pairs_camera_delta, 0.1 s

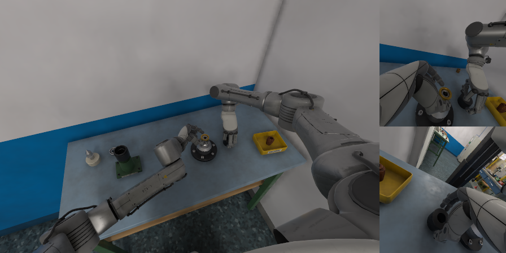R 196 60 885, 0 67 74, 0 74 -67, 63, tips 12 12 134, 25 93 136, 6 91 135, -11 43 71. L 61 46 798, 78 23 58, 27 72 -64, 27, tips 14 -20 134, 17 -78 135, 7 -48 69, -11 -46 61. Base. Head -20 48. Camera 737, 0 -66 -75

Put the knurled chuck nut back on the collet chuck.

R: position x=+0 y=+3 z=+4 rotation rx=+0.2 ry=+0.0 rz=+0.0 grip=-8 thumb thumb_x=+1 thumb_y=+5 thumb_z=+0 index index_x=+0 index_y=-5 index_z=+0 middle middle_x=+0 middle_y=-5 middle_z=+0 ring ring_x=+0 ring_y=+0 ring_z=+0 | L: position x=-23 y=-5 z=-17 grip=+11 thumb thumb_x=-1 thumb_y=+6 thumb_z=+0 index index_x=+0 index_y=-9 index_z=+0 middle middle_x=+0 middle_y=+2 middle_z=+8 ring ring_x=+0 ring_y=+3 ring_z=+7 | base forward=+0 left=+0 turn_left=+0.0
